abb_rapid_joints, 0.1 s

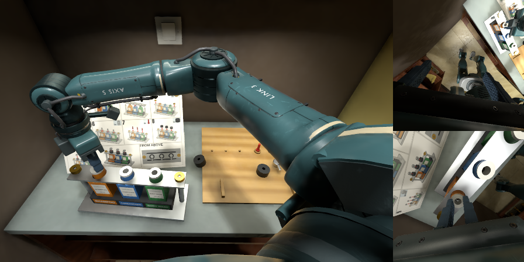R joints 91 12 -95 77 -88 86 -36, 501 -7 166, 0 0 -100, -98 -19 0, 20. L joints -10 140 48 90 -36 110 -142, 331 254 542, 0 0 -100, 0 -100 0, 110. Torso joints 464. Base. Head -35 41. Camera 98 -48 550, 61 -43 -66, -58 -82 0
T_ROB_R: MoveAbsJ [91.2,11.6,-94.6,77.0,-87.8,85.9,-35.6], vmax, fine, tool0;
T_ROB_R: g_MoveTo 19.8;
T_ROB_L: MoveAbsJ [-10.2,140.4,48.4,90.5,-35.8,110.2,-141.7], vmax, fine, tool0;
T_ROB_L: g_MoveTo 110.0;
Set_torso [464.2];
Set_base [0.0,0.0,0.0];
Set_head [-35.2,41.3];

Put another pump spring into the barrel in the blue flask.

T_ROB_R: MoveAbsJ [93.1,19.3,-94.7,84.2,-86.6,86.5,-34.2], vmax, fine, tool0;
T_ROB_L: MoveAbsJ [-10.2,140.6,48.4,90.4,-35.7,110.2,-141.7], vmax, fine, tool0;
Set_base [-0.2,-0.1,0.0];
Set_head [-35.0,41.3];
